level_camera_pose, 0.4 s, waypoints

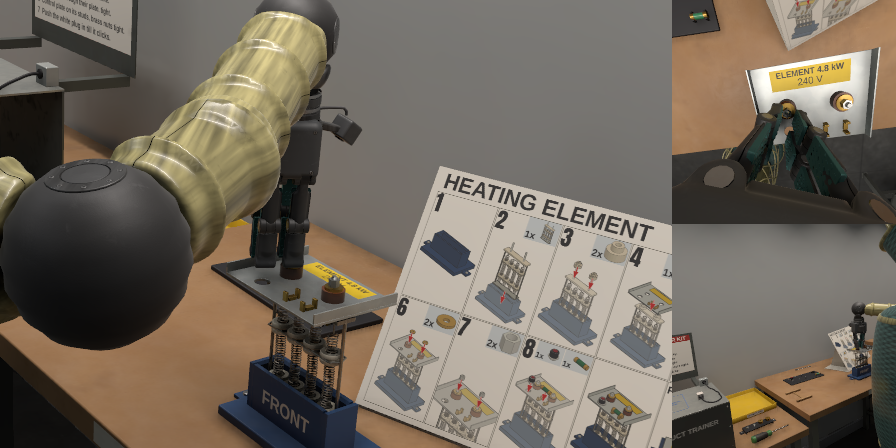R -23 432 1110, -1 100 2, 25 2 -97, 16. Camera 646, 3 34 94, 100 -9 0
R494608527499600502525502403016

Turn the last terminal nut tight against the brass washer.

R496608525498600501587502450016
